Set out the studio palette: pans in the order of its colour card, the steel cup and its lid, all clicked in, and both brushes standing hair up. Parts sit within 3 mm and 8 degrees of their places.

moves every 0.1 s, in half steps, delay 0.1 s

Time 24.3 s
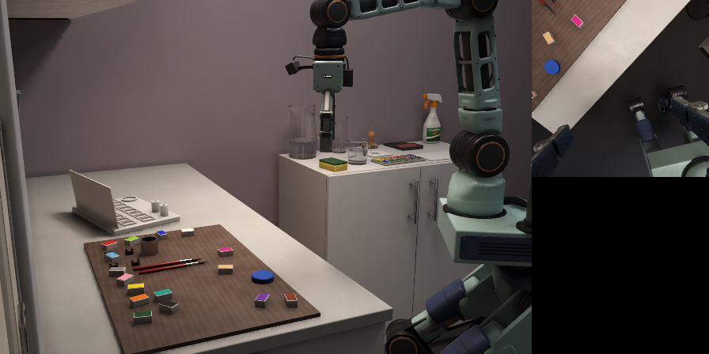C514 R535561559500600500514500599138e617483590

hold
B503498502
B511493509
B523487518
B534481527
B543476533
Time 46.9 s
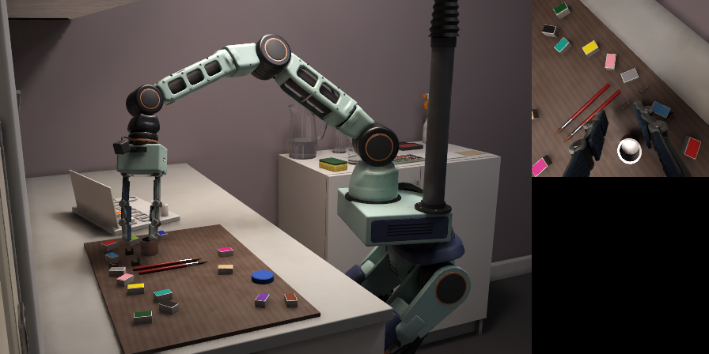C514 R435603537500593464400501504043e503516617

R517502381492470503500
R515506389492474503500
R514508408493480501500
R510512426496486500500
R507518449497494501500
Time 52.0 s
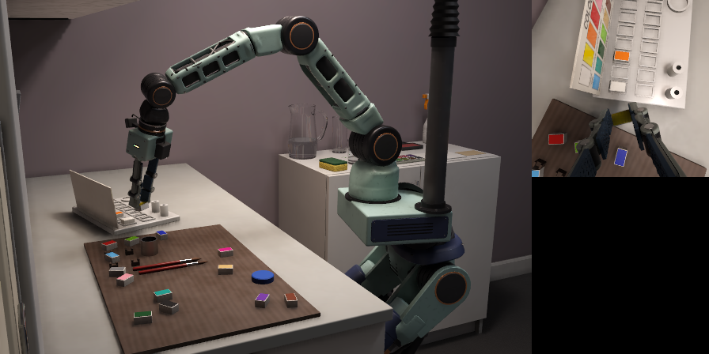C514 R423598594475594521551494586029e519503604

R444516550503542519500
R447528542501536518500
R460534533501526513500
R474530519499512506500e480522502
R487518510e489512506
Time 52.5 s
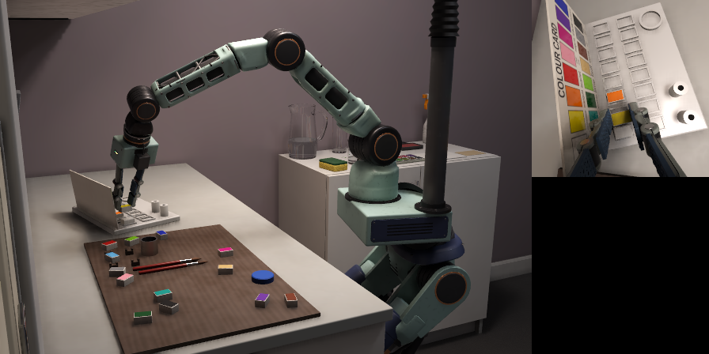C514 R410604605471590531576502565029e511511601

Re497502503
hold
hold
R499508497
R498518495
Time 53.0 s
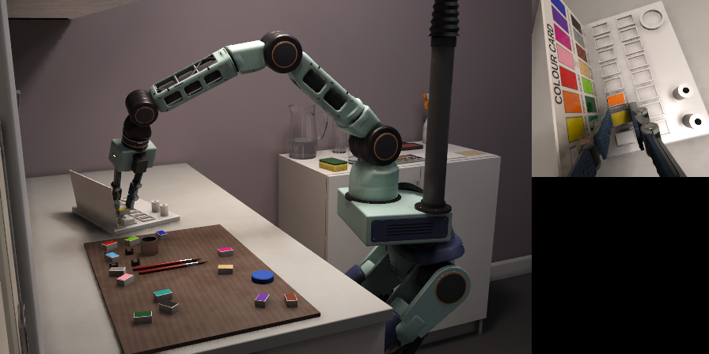C514 R409606606471590531577502564029e510512601

R497520497
R498516499501500503500
R500514500
R501516498500500500500
R501518498
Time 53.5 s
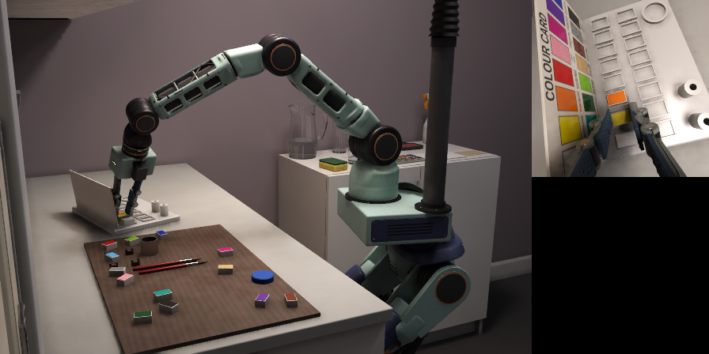C514 R409610606470590532577503564029e509514600

R501526498
R503532499497500497500
R503538499
R503538499
hold
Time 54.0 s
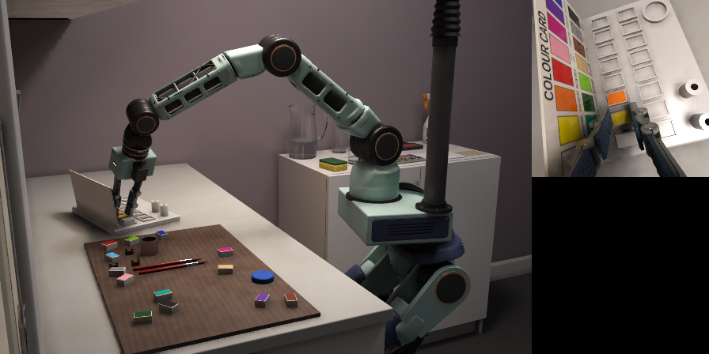C514 R409610606469590531576503564029e508514600

hold
R503518499499500497500
R500500500500500500500
R500496500
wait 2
R500496500500500500510
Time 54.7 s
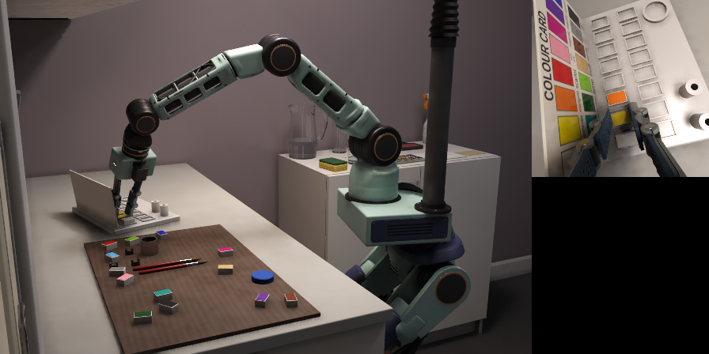C514 R409610606470590531576503564029e509514600

R500496500500500500508
hold
hold
R501490498
R503470497
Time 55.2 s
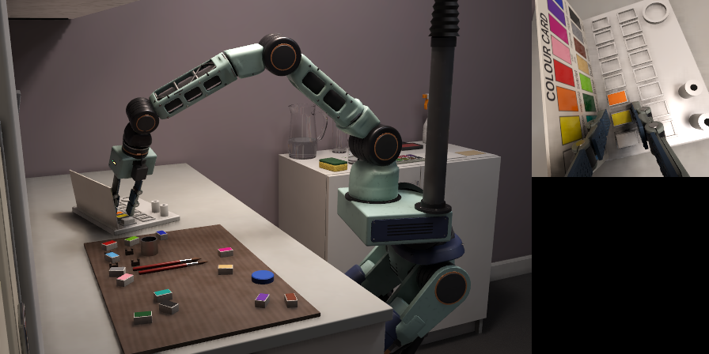C514 R408610606470590531576503564037e509513600

R512460492
R526464481499498497500
R543478466498496495500
R556490457496494494500
R554498447495494491500
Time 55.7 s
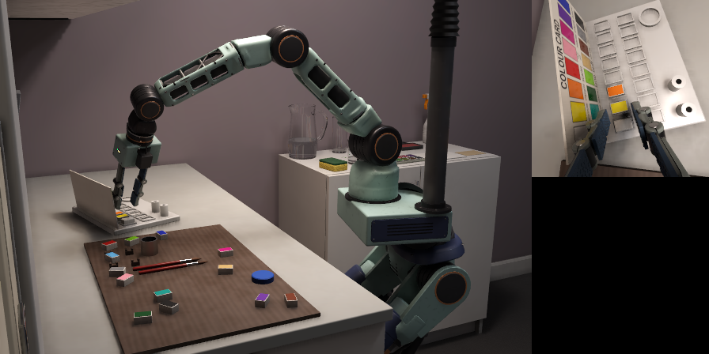C514 R416602600471591530575503566037e516506600

R536500442495494491500
R517504435495492491500
R500504430493492491500
R483506423493492491500
R467506416493492491500
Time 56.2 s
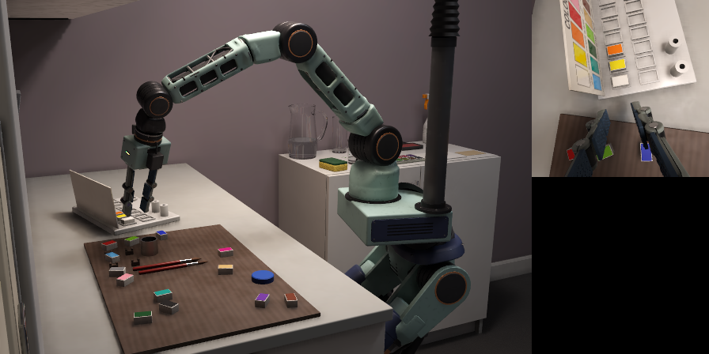C514 R422602585475594524571501571037e517507597

R461508413493490491500
R463512425492492492500
R471514442493494495500
R480518461
R489516476
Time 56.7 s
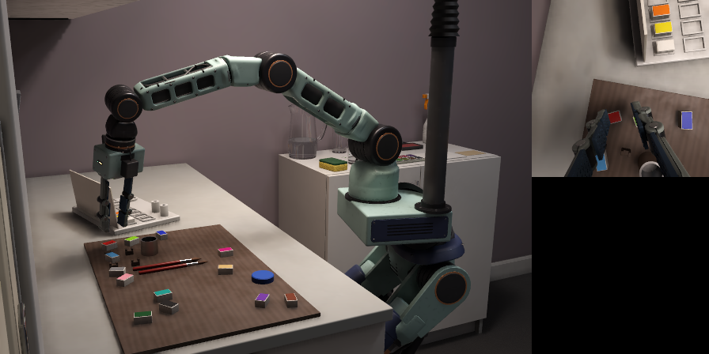C514 R414604564482597517566499575037e504525590

R495508491
hold
hold
hold
R498512499
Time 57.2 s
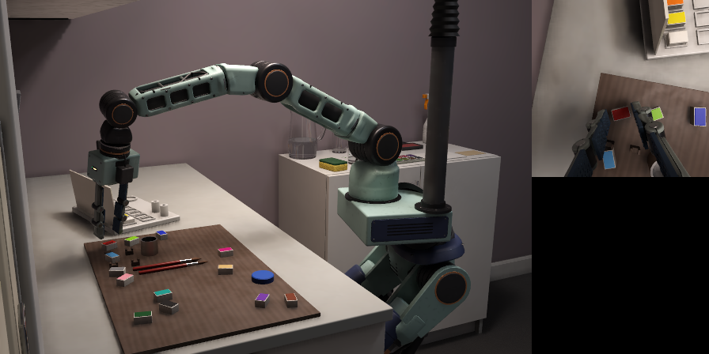C514 R412606561482597516565500576037e503528589

R498526499
R500530500
R500520500
R500510500499498502500
hold
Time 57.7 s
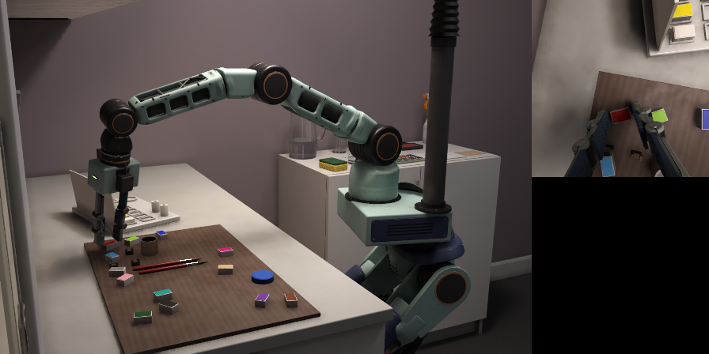C514 R412611561482597516565500576037e502530588

R501500498500500500500
hold
hold
R500500500500500500482
hold
hold
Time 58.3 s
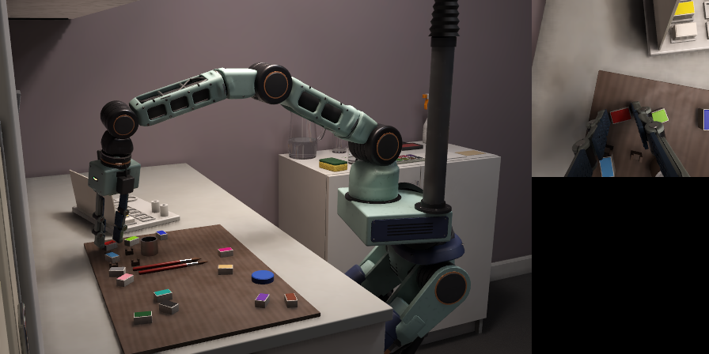C514 R412612561481597516565500576037e502529588

hold
hold
hold
hold
hold
hold
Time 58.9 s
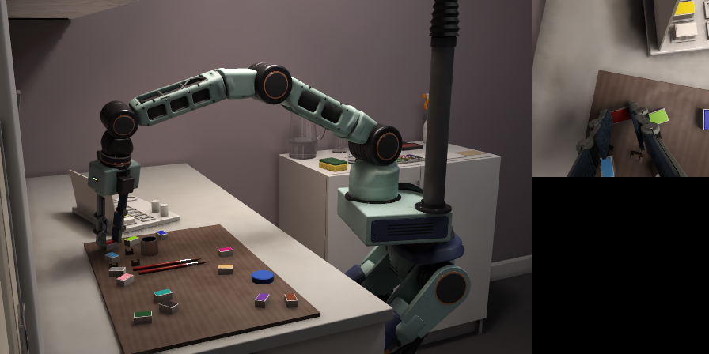C514 R412612561481597516565500576029e502529588

hold
R499496502
R500478504
R504460511
R517460531500502500500
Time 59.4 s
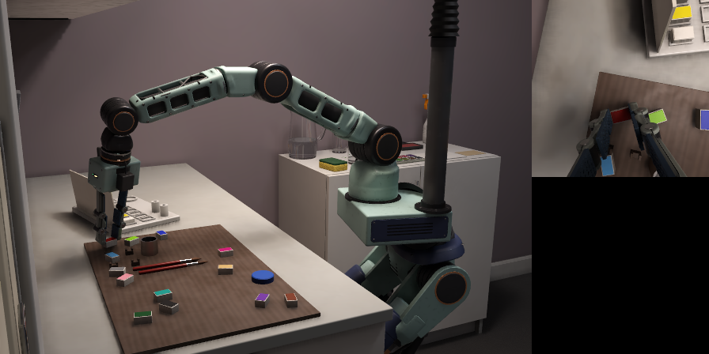C514 R412609562481597516565500576029e503529588

R527470558500504500500
R537478586500506500500e536424553
R541488601498508499500e540428559
R531496600498510499500e533446549
R515496591500508500500e517468540
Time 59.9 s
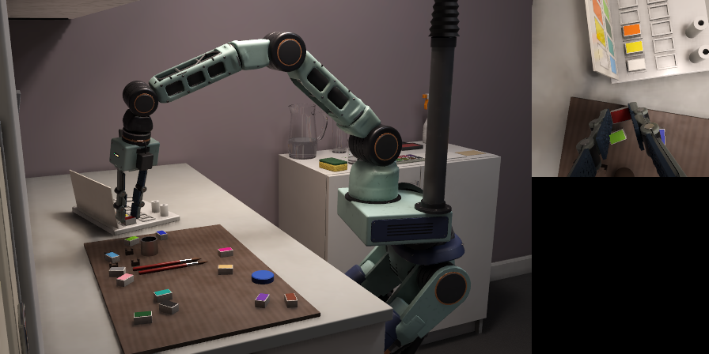C514 R420603582481597516569502573029e511512599

R492498584500508500500
R472498584500508500500
R449498582500508500500
R433500580500508500500
R427502573499508502500
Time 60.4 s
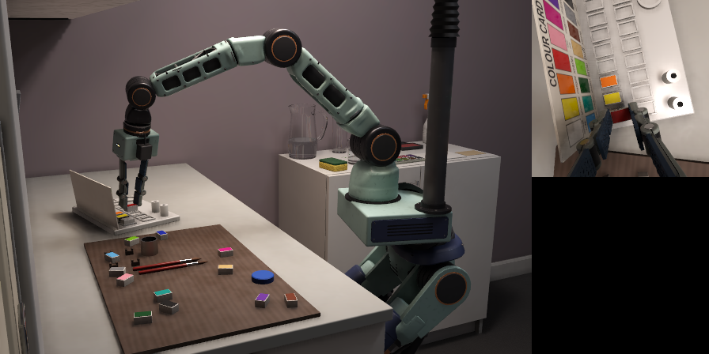C514 R413602605482597517574502567029e510510609

R431506564501506503500
R449514548501504503500
R468520530
R485512513
R497504503
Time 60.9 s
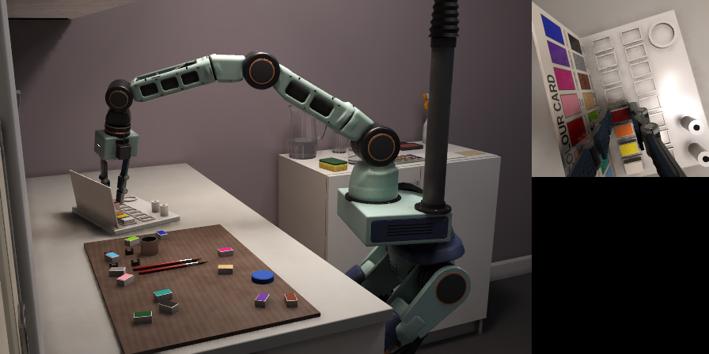C514 R399605618483597517577502564029e498523615

hold
hold
R496510498
R495520496
R497522497
R498516499
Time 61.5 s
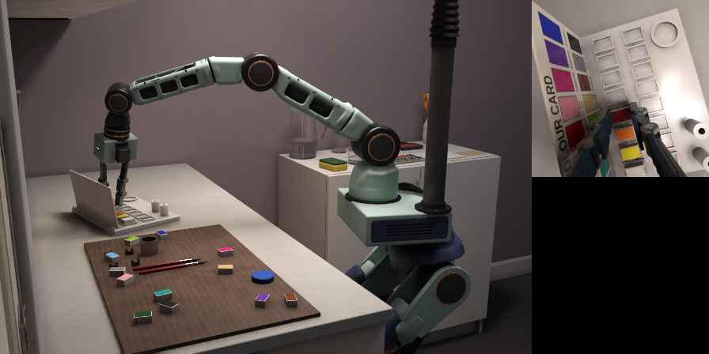C514 R399608618482597517577502564029e497525614

R500516500
R500518500498500499500
R500520500
R500528500
R500534500
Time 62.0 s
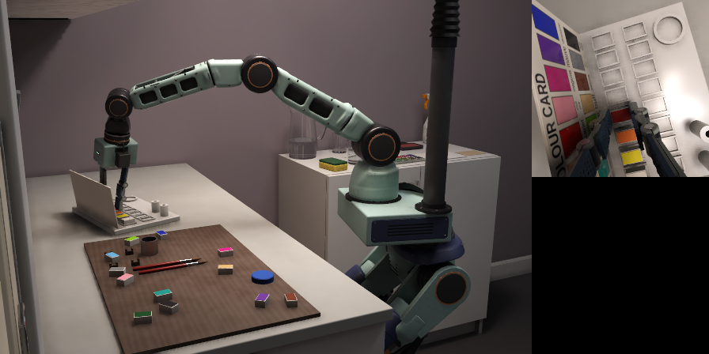C514 R399610617482597517577503564029e496526614

R500540500
R500542500
hold
hold
R500520500
R500500500500500500500
